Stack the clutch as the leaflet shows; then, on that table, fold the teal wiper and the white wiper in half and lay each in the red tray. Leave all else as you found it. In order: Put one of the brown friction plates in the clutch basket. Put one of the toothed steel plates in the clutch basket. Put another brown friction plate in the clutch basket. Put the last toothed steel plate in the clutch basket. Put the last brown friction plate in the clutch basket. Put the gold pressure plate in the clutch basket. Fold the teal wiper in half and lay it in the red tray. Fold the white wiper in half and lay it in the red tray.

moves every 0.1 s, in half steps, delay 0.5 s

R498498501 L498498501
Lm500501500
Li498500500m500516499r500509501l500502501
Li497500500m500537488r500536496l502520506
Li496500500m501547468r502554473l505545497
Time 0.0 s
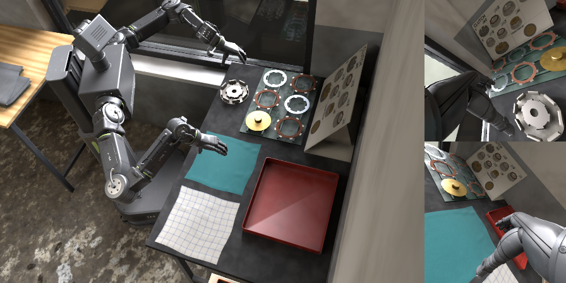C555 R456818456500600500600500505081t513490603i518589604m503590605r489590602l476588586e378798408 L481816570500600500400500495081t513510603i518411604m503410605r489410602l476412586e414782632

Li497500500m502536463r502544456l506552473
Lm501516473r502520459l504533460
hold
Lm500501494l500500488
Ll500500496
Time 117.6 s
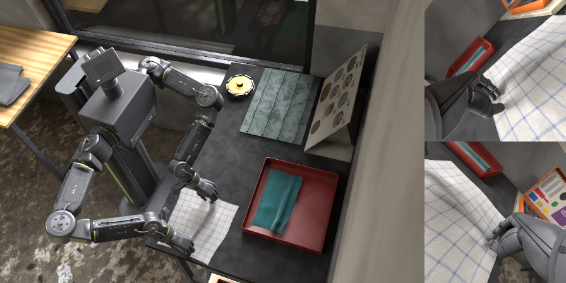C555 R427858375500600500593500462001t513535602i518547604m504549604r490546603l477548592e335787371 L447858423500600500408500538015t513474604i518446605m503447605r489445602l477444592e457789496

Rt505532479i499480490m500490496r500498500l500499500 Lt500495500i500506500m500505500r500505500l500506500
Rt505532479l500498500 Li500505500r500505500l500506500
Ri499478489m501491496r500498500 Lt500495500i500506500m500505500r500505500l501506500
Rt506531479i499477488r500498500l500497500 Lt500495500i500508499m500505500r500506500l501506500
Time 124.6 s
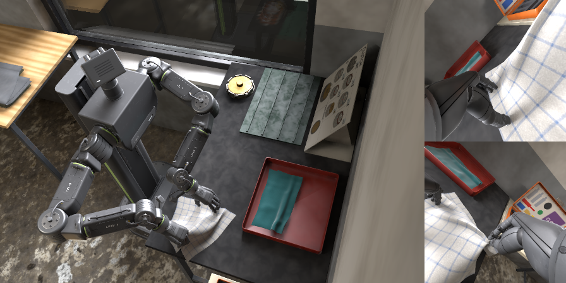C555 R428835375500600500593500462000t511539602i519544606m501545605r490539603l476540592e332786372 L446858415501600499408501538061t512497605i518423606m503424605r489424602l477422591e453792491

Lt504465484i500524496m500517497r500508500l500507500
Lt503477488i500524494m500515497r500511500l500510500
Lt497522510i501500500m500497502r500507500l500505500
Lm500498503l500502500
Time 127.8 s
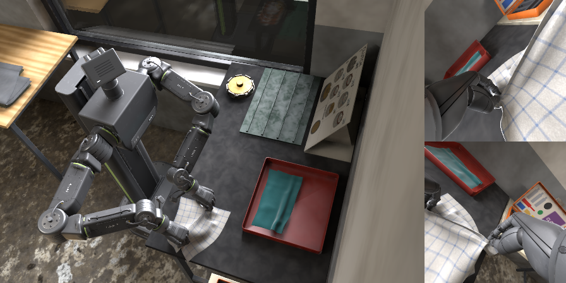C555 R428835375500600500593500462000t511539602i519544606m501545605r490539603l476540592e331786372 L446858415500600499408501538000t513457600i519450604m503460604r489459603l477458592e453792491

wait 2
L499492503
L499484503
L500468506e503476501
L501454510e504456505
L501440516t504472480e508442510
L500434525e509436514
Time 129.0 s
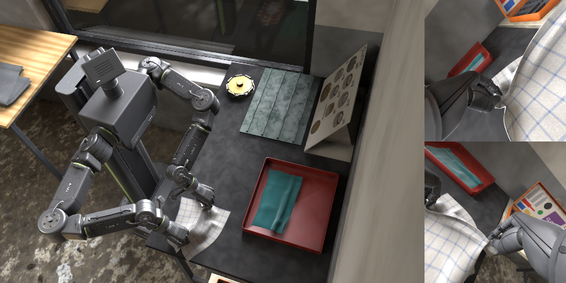C555 R428835375500600500593500462000t511539602i519544606m501545605r490539603l476540592e332785372 L446852416501600499408501538000t514457601i521451605m503461605r489461602l477459592e454786492

L501454521e503464516
L500472513e501478508
L500486506
hold
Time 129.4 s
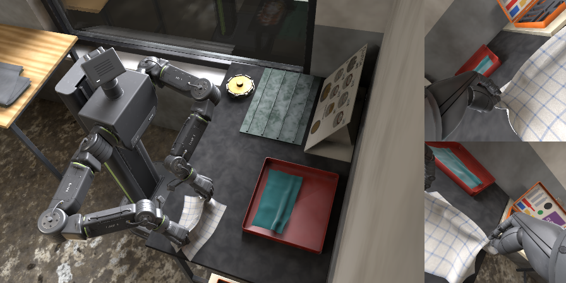C555 R428836375500600500593500462000t511539602i519544606m501545605r490539603l476540592e332785372 L446841420501600499408501538000t514457601i521450605m503460605r489462602l476460592e456775496

R499498503
hold
hold
R499482503 L499482504
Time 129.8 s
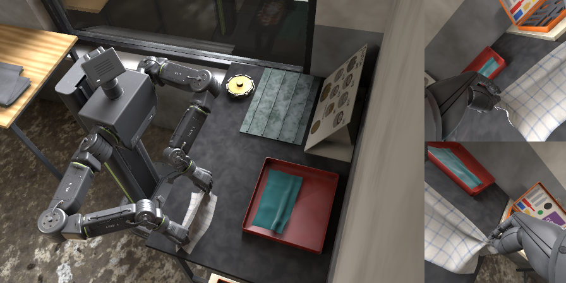C555 R428835375500600500593500462000t511539602i519544606m501545605r490539603l476540592e332785372 L447835422500600499408501538000t514457601i521450605m503460606r489462602l477460592e456770498

R499462503 L499462504e493470505
R499438503 L501438504e490454508
R503422503 L508422504e488444513
R521414505499500496500 L525420506499500496500
R547418507497500492500 L549428508497498492500
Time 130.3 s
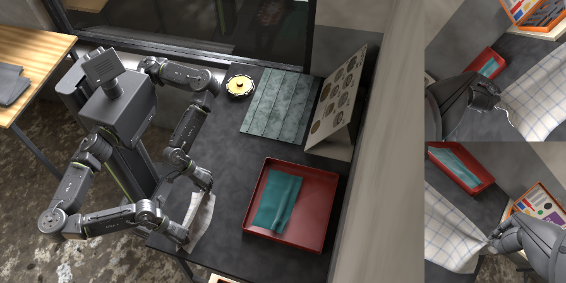C555 R428835375500600500593500462000t511539602i519544606m501545605r490539603l476540592e332785372 L447835422500600499408501538000t514457601i521450605m503460606r489462602l477460592e456770498

R578440511496500489500 L576444512496498489500e501456534
R600464514492500484500 L596462513495498485500e497450533
R613484515492500482500 L610476517493500481500e496454531
R620494515491498480500 L616488517493500479500e504474530
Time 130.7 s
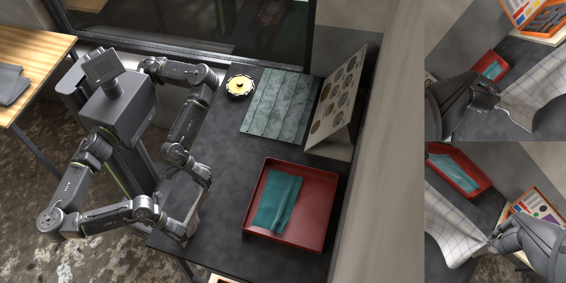C555 R429823375501600500593499462000t511539602i519544606m501545605r490539603l476540592e332783372 L449823423501600499408502538000t514457601i521450605m503460606r489462602l477460592e455762500

R622498517492498477500 L619494518491500480500e513492531
R622500517492498477500 L620498517491498480500e526516531
R620500517492500477500 L619498518491498480500e530526530
R616500517490500478500 L614500517493498479500e528530524
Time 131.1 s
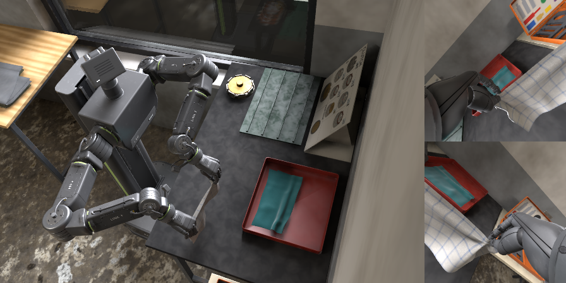C555 R443817377507600497592492462000t511539602i519544606m501545605r490539603l476540592e344777371 L462818424508600497408508538000t514457601i521450605m503460606r489462602l477460592e455755506

R605500516491500480500 L603500517493500481500e522526520
R592500515494498483500 L592500515494500483500
R572500511495498485500 L572500513495500487500e518528515
R554500509496500489500 L555500511496500489500e520534514
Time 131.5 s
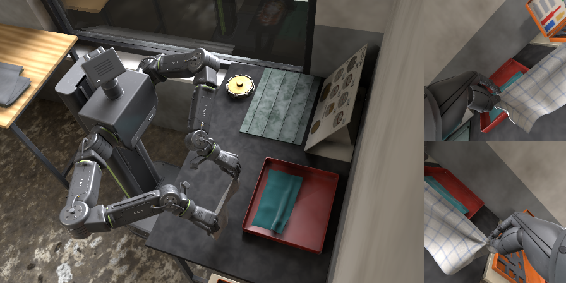C555 R463817378518598493591481463000t511539602i519544606m501545605r490539603l476540592e360774372 L481817426518598492409520537000t514457601i521450605m503460606r489462602l477460592e458755511

R532500506 L534498507t505472479e516530509
hold
R505498502
hold
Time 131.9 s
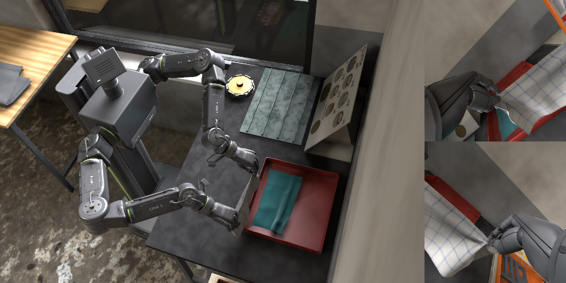C555 R479817380527596490589472465000t511539602i519544606m501545605r490539603l476540592e372774374 L497817428527596490411529536000t514457601i521450605m503460606r489462602l477460592e461759514

hold
hold
hold
hold
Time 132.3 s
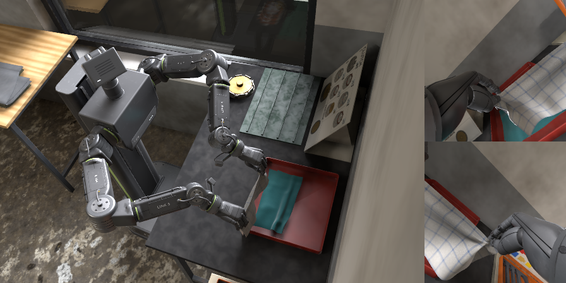C555 R483817381529595489588469465000t511539602i519544606m501545605r490539603l476540592e376774375 L501817428530595489412532536000t514457601i521450605m503460606r489462602l477460592e463762515

B503500500
B511501500
B524503500
B535504500
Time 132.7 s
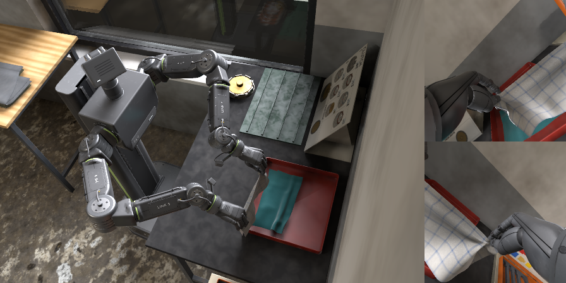C555 R483817381529595489588468465000t511539602i519544606m501545605r490539603l476540592e376774375 L501817428530595489412532535000t514457601i521450605m503460606r489462602l477460592e463762515

L509506501 B540505501
B540505501
B535504500
B525503500
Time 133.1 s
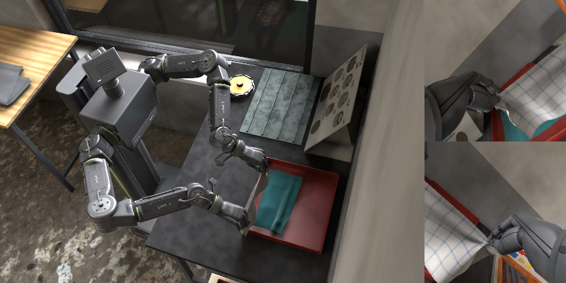C555 R486816379530595489588468465000t511539602i519544606m501545605r490539603l476540592e381774374 L505816427530595488412532535000t514457601i521450605m503460606r489462602l477460592e468762514

B512501500
hold
hold
hold
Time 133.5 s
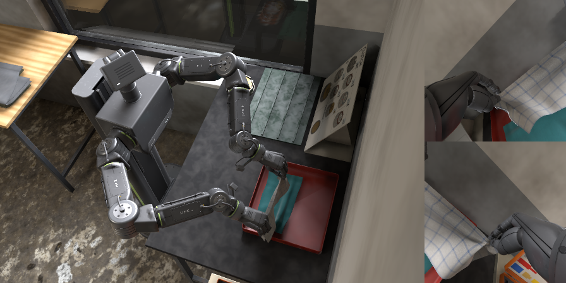C555 R504818374529595489588469465000t511539602i519544606m501545605r490539603l476540592e396774369 L523818421529595489412532535000t514457601i521450605m503460606r489462602l477460592e483762509

hold
hold
hold
hold
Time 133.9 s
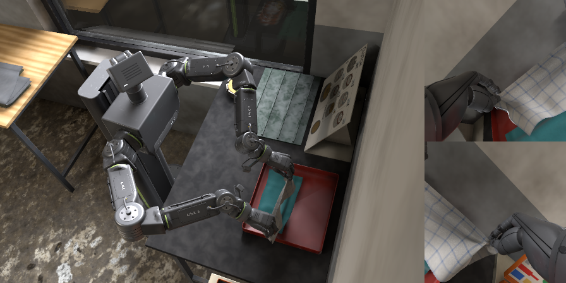C555 R505816373530595489588468465000t511539602i519544606m501545605r490539603l476540592e399774367 L524816421530595488412532535000t514457601i521450605m503460606r489462602l477460592e486762508

hold
hold
hold
hold
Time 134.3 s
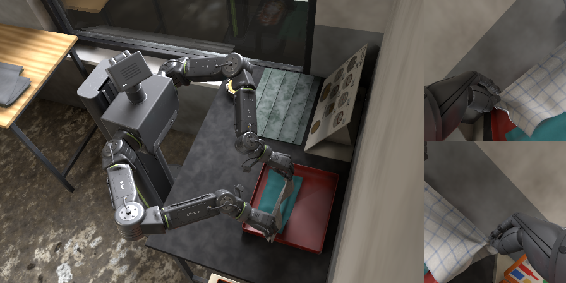C555 R506817373529595489588469465000t511539602i519544606m501545605r490539603l476540592e399774368 L525817421530595489412532535000t514457601i521450605m503460606r489462602l477460592e486762508

hold
R515498505499500496500 L515498505499500496500
R534498507498500494500 L534498507498500494500
R558500509497500491500 L558500509497500491500
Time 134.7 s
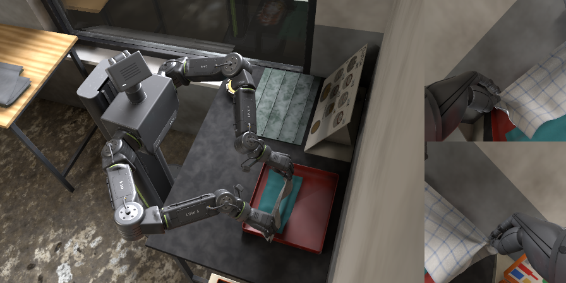C555 R506817373529595489588468465000t511539602i519544606m501545605r490539603l476540592e399774368 L524817421530595489412532535000t514457601i521450605m503460606r489462602l477460592e486762508

R578500511493500487500 L578500511493500487500
R598500513492500484500 L598500513492500484500
R611500514491500480500e593522548 L612502516492498482500e517552505
R624500516490498478500e602528562 L625502518491498480500e515558499
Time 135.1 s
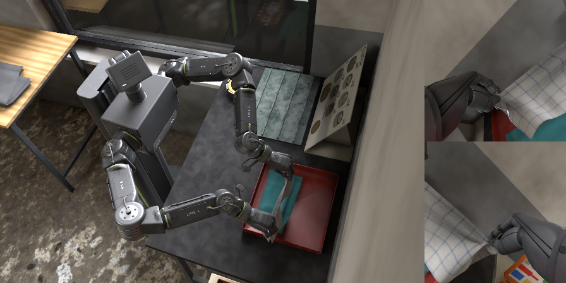C555 R508817373531594488588467465000t511539602i519544606m501545605r490539603l476540592e401774368 L526817421531594488412533535000t514457601i521450605m503460606r489462602l477460592e486763508

R631500518490498476500e606534573 L630504520490498478500e510560492
R629502517490498476500e607542583 L630504520490498476500e503558484
R616508517490500478500e599548590 L617508519492500477500e500558475
R584528515493500481500e574554574 L584528517493500481500e499556473
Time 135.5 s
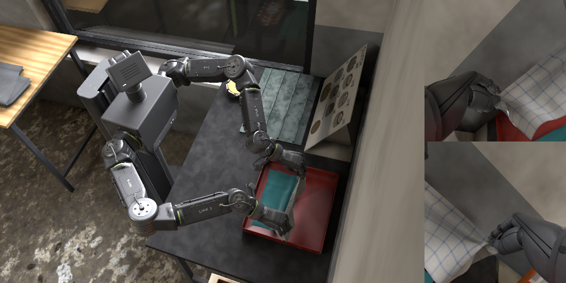C555 R525817375538591485585459466000t511539602i519544606m501545605r490539603l476540592e412777373 L543817422539591485415542534000t514457601i521450605m503460606r489462602l477460592e488767509

R545552514 L545552514
R503566514498500494500t508533477 L505566515498500494500
R474570516500500500500 L474568517500500500500
R455566518501500504500 L456566520502500506500
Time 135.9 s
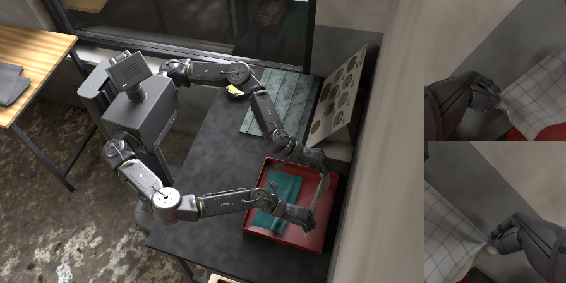C555 R543818377547586482581449469000t511539602i519544606m501545605r490539603l476540592e428782385 L561818424547586482420551531000t514457601i521450605m503460606r489462602l477460592e490776507

R448564520503500508500m504487493 L448564522503498509500
R446564521504500511500i496475486e474520475 L447566523504498511500
R446566521505500513500e480516479 L447566523505500513500e511530526
R445568519505500515500 L448566522505500515500
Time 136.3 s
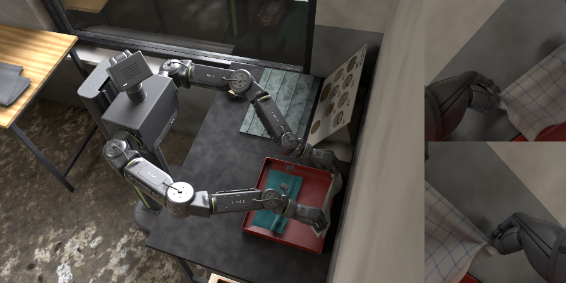C555 R548827379551584481578445470000t511539602i519544606m501545605r490539603l476540592e432790389 L566827426551584480422555531000t514457601i521450605m503460606r489462602l477460592e490783507

R447568518505500515500 L451566523505500515500
R451564517505500515500 L454562520505500513500
R455556516505500513500 L458556519505500513500
R462546513504500511500 L464546517504500511500i495522489
